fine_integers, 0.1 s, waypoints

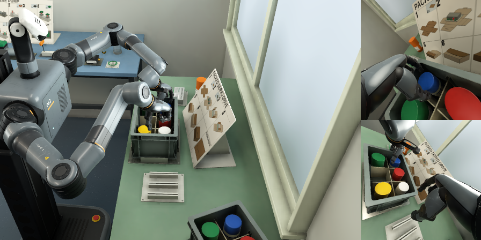R 523 -14 1101, 0 1 -100, 68 74 0, 38, tips 17 9 124, 27 84 125, 6 44 75, -13 40 66. L 519 273 996, 0 1 -100, -45 -89 -1, 38, tips 17 -9 124, 27 -83 125, 6 -44 70, -13 -41 62. Base. Camera 650 -1011 1894, -3 79 -61, 100 7 4
52281,-1434,110125,-11383,-29230,-76,3831,1690,909,12376,2692,8386,12505,560,4393,7477,-1307,3981,6637,51943,27347,99591,-30478,7221,3,3829,1674,-874,12379,2686,-8329,12518,560,-4376,6956,-1330,-4120,6179,0,0,0

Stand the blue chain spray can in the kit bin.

52203,-1358,110187,-11409,-29289,-13,3894,1663,809,12374,2700,8368,12505,560,4395,7489,-1331,4018,6571,51696,27957,105870,-30554,6972,53,3822,1663,-888,12380,2663,-8385,12516,560,-4364,7410,-1330,-4020,6579,0,-2,-2
